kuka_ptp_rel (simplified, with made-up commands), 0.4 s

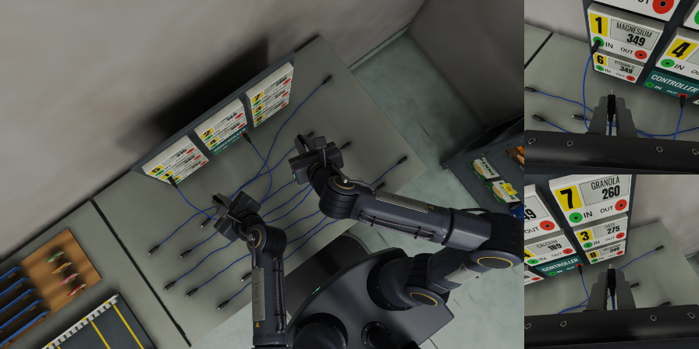R joints -24 16 11 87 -58 64 62, 548 -125 288, 68 -18 -71, -25 -97 1, 11. L joints -31 20 -3 97 -62 50 73, 562 126 207, 68 19 -71, 27 -96 0, 10. Torso joints 445. Base. Camera 436 59 1260, 11 -6 -99, -60 -80 -2

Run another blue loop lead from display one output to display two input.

R: PTP_REL {A1 2.27, A2 1.51, A3 2.30, A4 -1.28, A5 3.99, A6 -6.66, A7 -9.90}
R: GRIP(0.0)
L: PTP_REL {A1 8.12, A2 6.08, A3 3.28, A4 -7.68, A5 6.24, A6 -10.15, A7 -18.01}
L: GRIP(0.0)
